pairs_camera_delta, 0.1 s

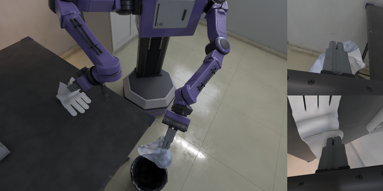R -287 -31 634, -82 28 49, -30 52 -80, 3. L 83 183 573, -42 87 -27, -91 -38 17, 2. Camera 1342, 9 -57 -82

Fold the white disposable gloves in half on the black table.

R: position x=+10 y=+13 z=+1 rotation rx=+1.8 ry=-2.2 rz=-0.2 grip=+1 | L: position x=+0 y=+0 z=+0 grip=+2
